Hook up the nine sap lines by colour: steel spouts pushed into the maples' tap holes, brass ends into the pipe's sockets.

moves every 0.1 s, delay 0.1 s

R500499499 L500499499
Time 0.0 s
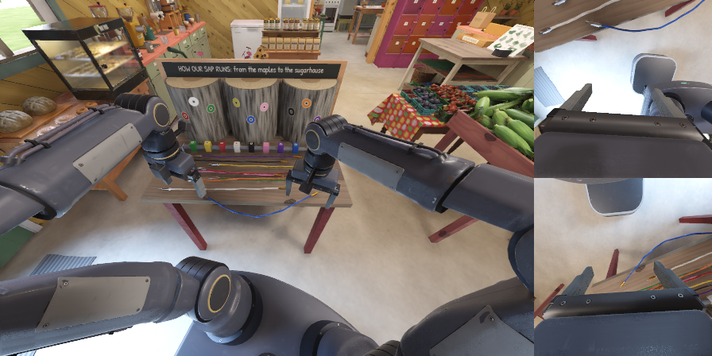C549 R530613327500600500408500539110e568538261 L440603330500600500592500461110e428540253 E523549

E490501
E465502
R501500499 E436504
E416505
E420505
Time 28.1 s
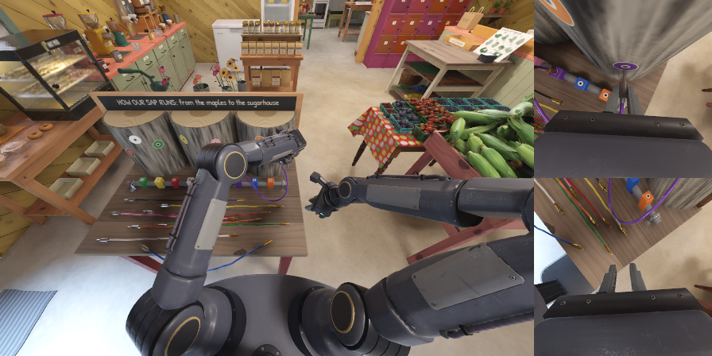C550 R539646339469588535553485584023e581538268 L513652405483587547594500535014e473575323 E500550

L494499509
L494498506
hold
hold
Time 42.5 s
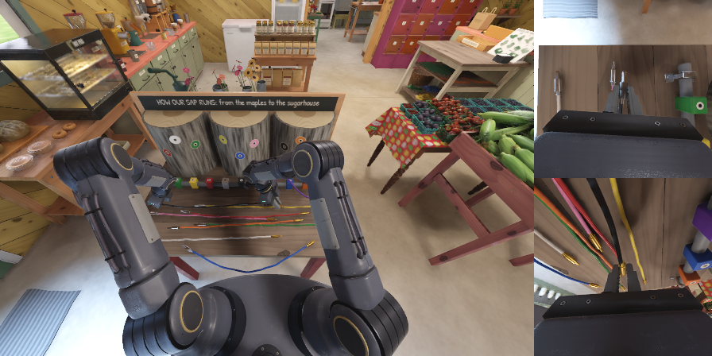C550 R513678352542590492526497597012e530567319 L374677354450586507514500599014e416560307 E500550

R498487449504503507500e490460462 L503484452499512500500
R497477462505504509500e496460458 L505476464499514500500
R496468476506504512500e508461458 L507469477500517500500
R494465490507504513500e513467461 L509464491500519500500
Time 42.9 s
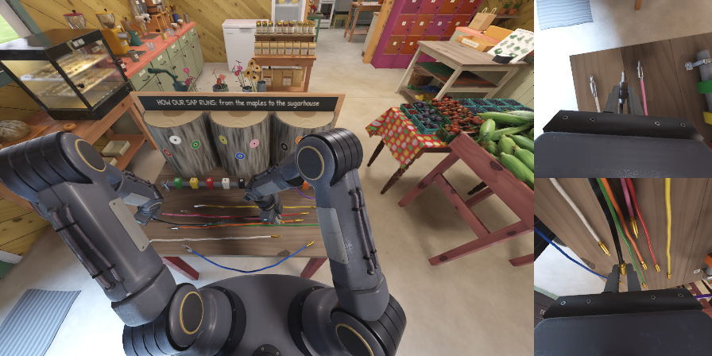C550 R512671334531595496530494595012e529550302 L375670337453587516533500595014e417548292 E500550

R493468498507505512500e514474466 L510462499499519500500
R490475503507505512500e511482473 L515462505498518501500
R487482506508505513500e508486479 L520463507498518501500
R485491508508505513500e502492486 L528466510497519502500
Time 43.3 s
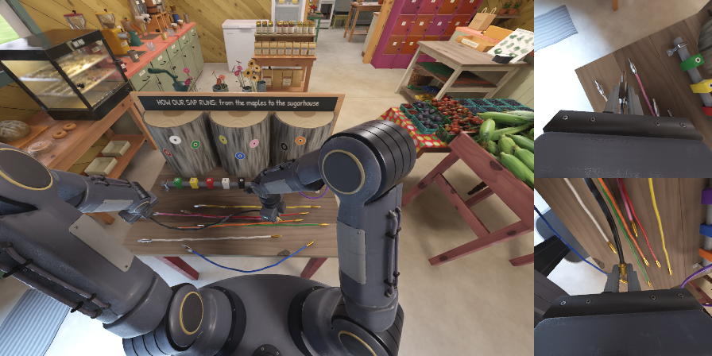C550 R508660333515599504537491592012e533542292 L379656337457587526554501584014e417541278 E500550

R483497510508505513500e498496491 L532467511495519502500
R482501511509505513500e495499494 L535468512494518502500
R482501511509505513500e495499495 L535468512495518501500
R483501511509505513500e495500498 L534469512495518501500
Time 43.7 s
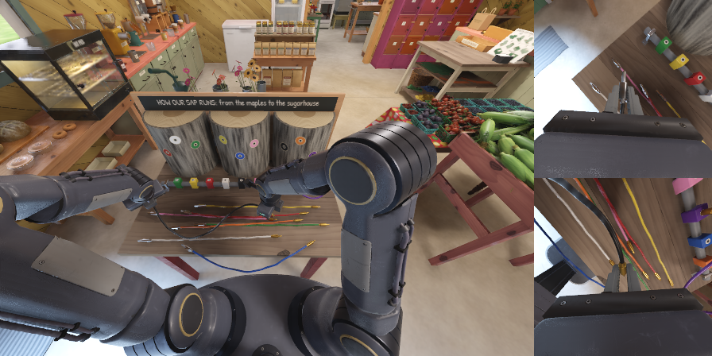C550 R501658337498599515546488588012e532540287 L391642342463587532574508566014e419538266 E500550

R482501512509505513500e495501501 L533470514495518501500
R482502517508505513500e496504507 L529475516495518500500
R482503521508505513500e499507512 L525480518496519499500
R483503524508504513500e503509518 L520485519498519498500
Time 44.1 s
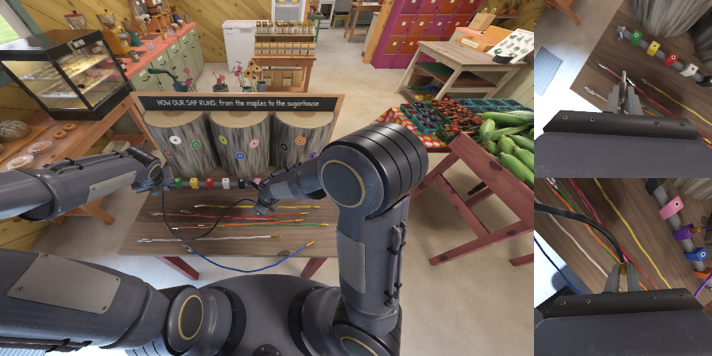C550 R493659343481594528555486582012e530541288 L405631348471589534589512544014e420537262 E500550

R484503526508504512500e506510523 L517488520499519498500
R484503529507504512500 L513491522499518497500
R483504531507503512500 L510494523500518497500
R484503534507503512500 L509496523500519497500
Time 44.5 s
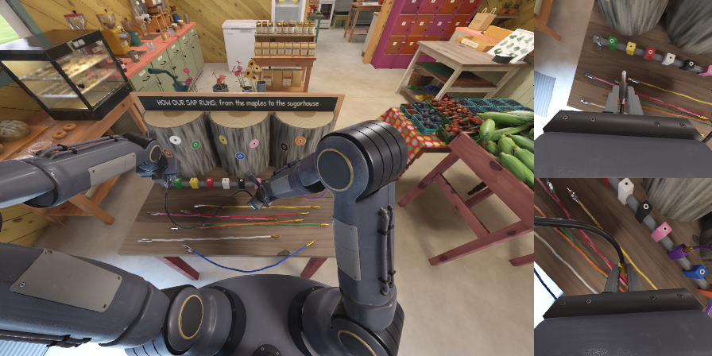C550 R486661355468586539562488578012e532545297 L412626357484591538598510518014e420537265 E500550

R484503535507503512500 L509496523501519497500
R484503536507504512500 L509495523501519497500
R485504536507504512500 L508495522501519497500
R485503536507503512500 L509496521501519497500
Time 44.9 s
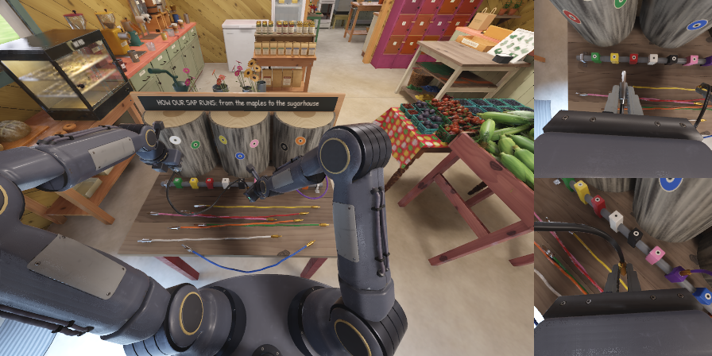C550 R478663372455574551568492573012e538557313 L415624368500591540599505488014e417540273 E500550

R485503537507503512500 L509496521501519498500
R486502535507503511500 L509496521501518498500
R486503533507503511500 L508495521501518498500
R488502528506503510500 L508496519501517498500
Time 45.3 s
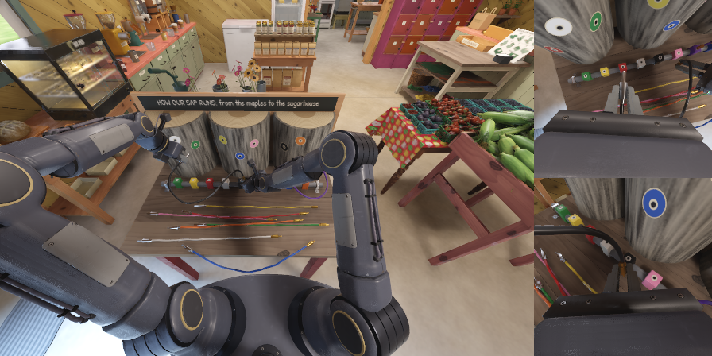C550 R471664387447560559572496569012e544571324 L419623378515591539592501461014e413544281 E500550

R491501522504502508500 L507496517501515498500
R494500516503501505500e502518509 L506496512501512499500
R497500511502501504500 L504497507501508499500
R498499504 L503498503
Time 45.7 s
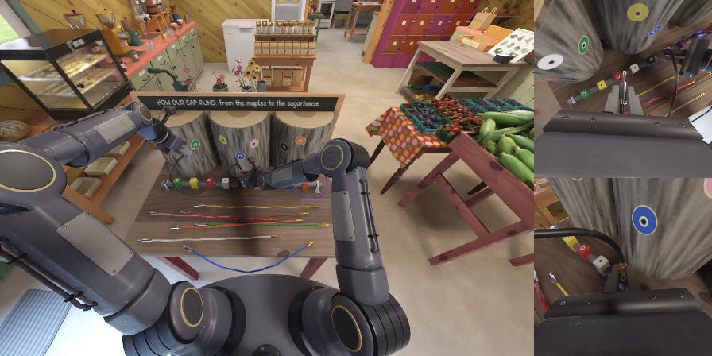C550 R468665396443552564575500567012e546578328 L421621384524590536583500445014e411548286 E500550

L501499500500501500500
L501499499
hold
hold
R499507498
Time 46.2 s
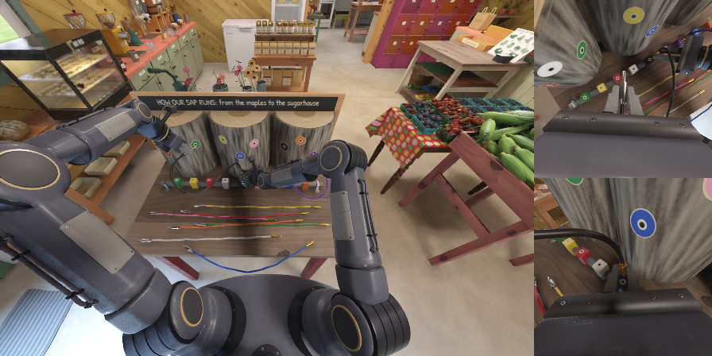C550 R467665397442550565575501566012e546579329 L421621385526590536581500442014e411549288 E500550

R498513497
R498516497
R499514498
R499514498
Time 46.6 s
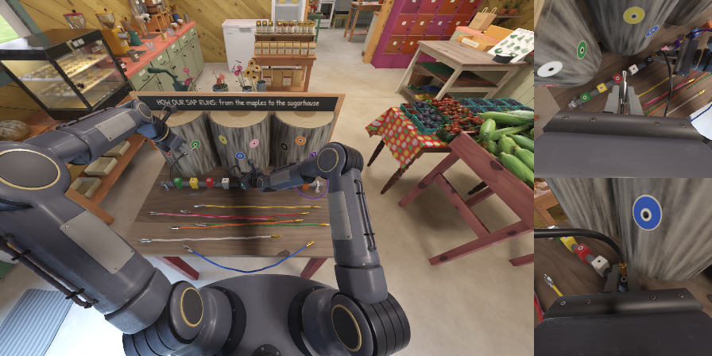C550 R466670397442550564575501566012e545582330 L421621385526590536582500442014e411549288 E500550

R500513498
R501512498
R501513497
R502518496497500498500
